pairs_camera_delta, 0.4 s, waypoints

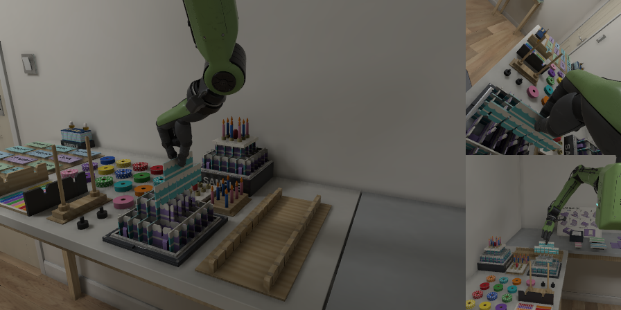R -109 9 650, 0 87 49, -85 -26 46, 0, tips 15 41 125, 16 54 126, 7 43 67, -10 41 59. Base. Camera 367, 0 -96 -29

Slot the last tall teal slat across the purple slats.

position x=+0 y=+27 z=+8 rotation rx=-0.1 ry=+0.1 rz=-0.1 thumb thumb_x=+1 thumb_y=+7 thumb_z=-2 index index_x=+1 index_y=-7 index_z=-2 middle middle_x=+0 middle_y=+0 middle_z=+0 | base forward=+0 left=+0 turn_left=+0.0
